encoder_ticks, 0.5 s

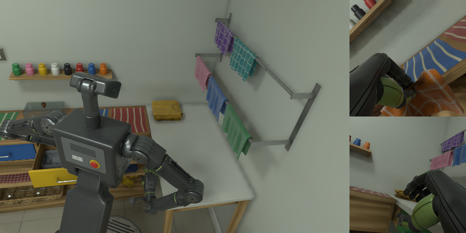R joints 10 54 -101 101 68 84 -25, 235 -147 199, 72 57 -39, 50 -3 87, 37, tips 15 21 124, 21 73 125, 4 73 125, -13 73 122, -28 75 109. L joints -10 67 -51 135 -42 -85 107, 328 332 241, 47 23 -85, -77 -37 -52, 1, tips 14 -35 125, 19 -51 126, 4 -50 125, -13 -48 122, -28 -49 109. Torso joints 472. Base. Camera -687 -517 1383, 77 19 -60, 31 -95 10
2157,2664,899,3198,2819,3000,1769,37,15,21,124,21,73,125,4,73,125,-13,73,122,-28,75,109,1936,2814,1462,3583,1570,1082,3266,1,14,-35,125,19,-51,126,4,-50,125,-13,-48,122,-28,-49,109,472,0,0,2048

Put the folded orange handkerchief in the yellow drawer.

2157,2664,899,3198,2819,3000,1769,37,15,21,124,21,73,125,4,73,125,-13,74,122,-28,76,109,1898,2770,1429,3542,1492,1076,3293,0,17,-59,116,19,-37,120,5,-45,122,-13,-47,122,-28,-49,109,472,0,0,2048
